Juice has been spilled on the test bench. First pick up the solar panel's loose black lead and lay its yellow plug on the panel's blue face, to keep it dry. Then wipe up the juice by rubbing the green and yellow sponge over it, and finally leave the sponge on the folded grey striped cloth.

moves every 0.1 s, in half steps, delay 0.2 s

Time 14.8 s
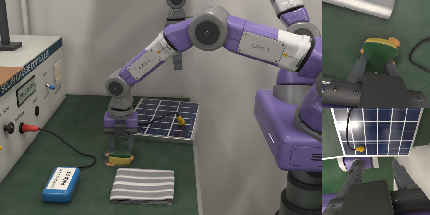C521 R515593595507600500497500600070e576497599 L475643526499599511400499496043e531541499

L477504564
L447504552
L432504514
L432504475
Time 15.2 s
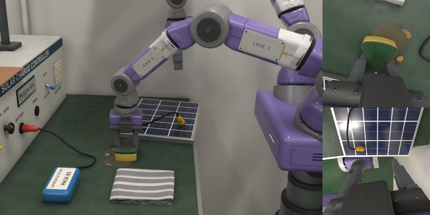C521 R516593595507600500497500600070e576496599 L475644533500599510400500496043e532541503

L452502442
L484504426
L523504429
L556504449
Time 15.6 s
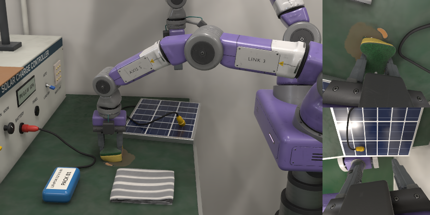C521 R516593595507600500497500600070e576496599 L464643528500599511400500497043e529554501

L574504484
L573504522
L548504555
L517504573
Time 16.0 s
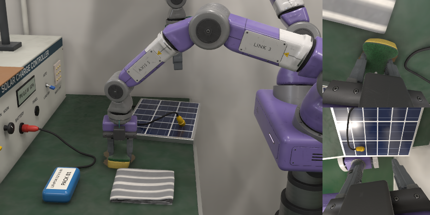C521 R516593595507600500497500600070e576497599 L475644521498599511400499496042e531540496

L478504569
L447504552
L432502514
L431502478
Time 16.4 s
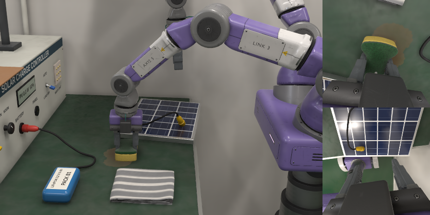C521 R516593595507600500497500600070e576496599 L475644533500600510400500497043e532541503

L455502443
L486504425
L523504429
L556504449
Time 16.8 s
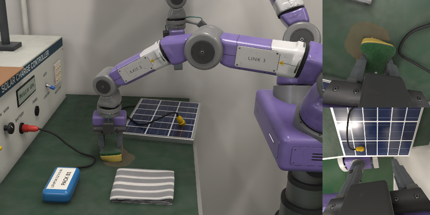C521 R516593595507600500497500600070e576497599 L464643528500599511400500497043e529554502

L573504485
L573504522
L549504557
L517504573
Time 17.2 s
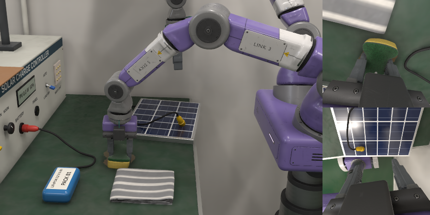C521 R516593595507600500497500600070e576497599 L474644521498599511400499496042e531540496

L478504569
L446504550
L429502514
L431502478
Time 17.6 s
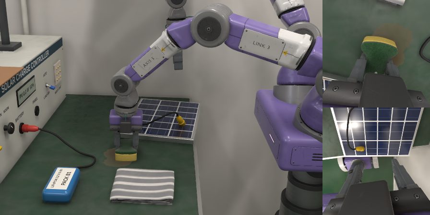C521 R516593595507600500497500600070e576496599 L475644533500600510400500497043e533541504

L455504443
L486504425
L524504426
L555504447e508418465
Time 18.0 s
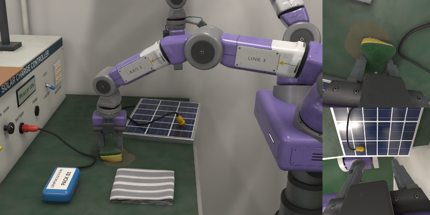C521 R516593595507600500497500600070e576496599 L464644528500599511400500497043e529554502

L573504485e515426486
L573504522
L551504556
L518504575
